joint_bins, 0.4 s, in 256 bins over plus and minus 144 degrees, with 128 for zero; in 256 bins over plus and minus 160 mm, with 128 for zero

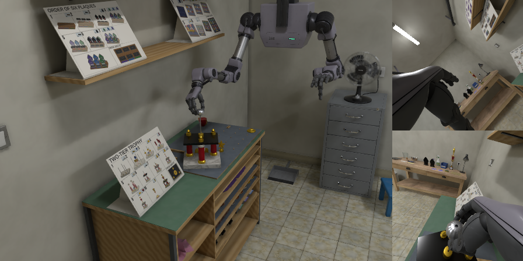R joints 23 10 87 20 -66 18, 632 -287 316, 13 37 -92, 98 -21 5, 37, tips 14 20 124, 23 73 125, 5 71 125, -12 43 56, -28 40 51. L joints -30 12 136 0 -20 0, 420 286 427, 76 4 -65, -65 20 -73, 96, tips 15 12 123, 26 -105 124, 5 -106 125, -16 -106 122, -40 -102 103. Torso joints 681. Base. Camera 2275 594 975, -81 -45 -38, -47 88 -4

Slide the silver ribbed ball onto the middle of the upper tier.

127 127 118 129 138 124 57 129 130 128 127 126 128 128 127 127 128 128 128 128 128 128 128 128 128 128 128 128 255 128 128 128 128 128 128 128 128 128 128 128 128 128 128 128 128 128 128 128
